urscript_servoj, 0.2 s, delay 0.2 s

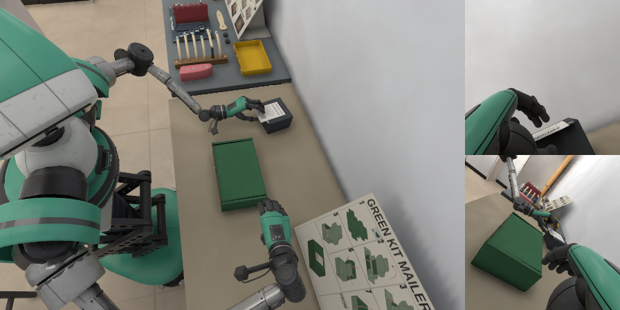R joints 57 55 -39 83 118 -78 -68, 532 -222 937, 5 34 -94, 11 93 34, 88, tips 15 -5 124, 21 98 125, 4 98 125, -13 99 121, -28 98 106. L joints 64 58 -90 98 -59 -53 141, 642 226 878, 87 -17 -47, -49 -9 -87, 33, tips 15 -23 124, 23 -71 125, 6 -71 126, -10 -40 66, -22 -39 60. Torso joints 220. Base. Camera 392 -381 1645, 12 49 -86, 98 -20 2
servoj([0.9964, 0.9529, -0.6724, 1.4525, 2.0531, -1.3608, -1.1887]) # right
rq_move(21) # right
set_thumb([0.015, -0.005, 0.124]) # right
set_index([0.021, 0.098, 0.125]) # right
set_middle([0.004, 0.098, 0.125]) # right
set_ring([-0.013, 0.099, 0.121]) # right
set_little([-0.028, 0.098, 0.106]) # right
servoj([1.1148, 1.0066, -1.5716, 1.7086, -1.0292, -0.9240, 2.4632]) # left
rq_move(167) # left
set_thumb([0.015, -0.023, 0.124]) # left
set_index([0.023, -0.071, 0.125]) # left
set_middle([0.006, -0.071, 0.126]) # left
set_ring([-0.010, -0.040, 0.066]) # left
set_little([-0.022, -0.039, 0.060]) # left
set_torso([0.220])
set_base([0.000, 0.000, 0.0000])

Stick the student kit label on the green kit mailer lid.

set_little([-0.028, 0.099, 0.105]) # right
servoj([1.1145, 1.0058, -1.5718, 1.7076, -1.0293, -0.9243, 2.4630]) # left
rq_move(202) # left
set_thumb([0.015, -0.029, 0.124]) # left
set_index([0.023, -0.063, 0.125]) # left
set_middle([0.006, -0.063, 0.125]) # left
set_little([-0.021, -0.039, 0.060]) # left
set_base([0.000, 0.000, -0.0002])
